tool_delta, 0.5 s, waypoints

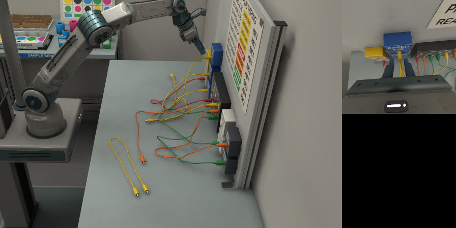R 163 712 1448, 57 82 1, 4 -1 -100, 28. Base. Camera 968, 3 59 81, 100 -4 0

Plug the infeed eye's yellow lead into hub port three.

R505500527500501500500 B500500500
